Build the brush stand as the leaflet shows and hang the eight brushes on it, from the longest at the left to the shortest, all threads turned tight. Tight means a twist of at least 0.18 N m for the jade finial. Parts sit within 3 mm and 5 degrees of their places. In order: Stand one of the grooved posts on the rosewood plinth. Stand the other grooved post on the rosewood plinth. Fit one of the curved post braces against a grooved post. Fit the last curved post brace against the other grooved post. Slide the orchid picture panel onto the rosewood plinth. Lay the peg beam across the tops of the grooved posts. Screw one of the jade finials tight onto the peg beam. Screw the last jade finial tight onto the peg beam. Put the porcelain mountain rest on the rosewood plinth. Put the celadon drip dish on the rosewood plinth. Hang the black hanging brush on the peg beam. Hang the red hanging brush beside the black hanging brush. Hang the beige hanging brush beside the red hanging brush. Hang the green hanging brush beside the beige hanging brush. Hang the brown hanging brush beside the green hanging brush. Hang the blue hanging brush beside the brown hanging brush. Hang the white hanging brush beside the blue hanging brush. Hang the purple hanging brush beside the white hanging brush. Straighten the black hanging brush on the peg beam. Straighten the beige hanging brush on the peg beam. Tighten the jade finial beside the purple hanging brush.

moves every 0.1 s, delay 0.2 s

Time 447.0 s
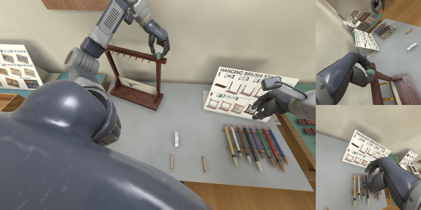C558 R591588295499600499556501583028t515525625i524568626m506568626r490540566l478539560e626563217 L504580374500600500402500518021t516472624i524436625m506435625r490459558l478461553e429568339 E534557

L500500500500459501500
L499499498500448500500e475494484
L500499498501446499500t500501500i500498500r500500502l501500502
L500499498501448500500l501500503e490476493
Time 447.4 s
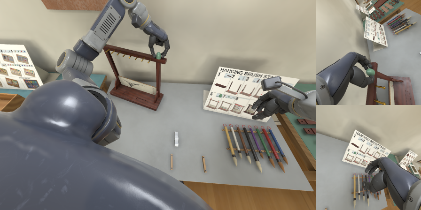C558 R591588295499600499556501583028t515525625i524568626m506568626r490540566l478539560e626563217 L504581374499600500406499467026t516474624i524433625m506432625r490459558l478461553e421567334 E534557

L501499498500449500500t499501500l501501503
L501499499500448499500r500500502l500500502
L501499499500447499500m501499500l500500502
L500499499500446500500r500500502l500500502e537478521
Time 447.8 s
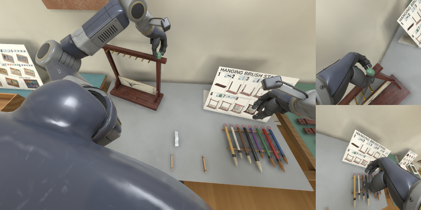C558 R592587295499600499556501583028t515525625i524568626m506568626r490540566l478539560e626563218 L504580374499600500457500410028t515475624i524431625m506432625r490459561l479461556e420556333 E534557

L500499499500447500500t500497500i500501500m500502500r500501505l500500503e545489524
L501499499501464500500t500495500i500504500m500504500
L500499499500485501500t500495500m500504500
Lt500495500i500504500m500504500
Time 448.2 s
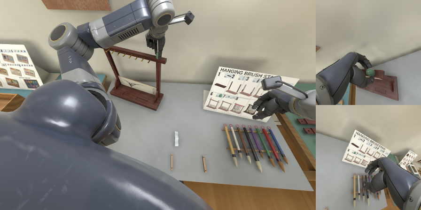C558 R591588295499600499556501583028t515525625i524568626m506568626r490540566l478539560e626563218 L504580375501600501522500402026t515473624i524432625m506432625r490459565l479461559e432550340 E534557

Lt500501500i500504500m500499500
Li500504500
L500500499t500495499i499500500m500502500
Lt500488497i499500499m500505499r500500498l500500499
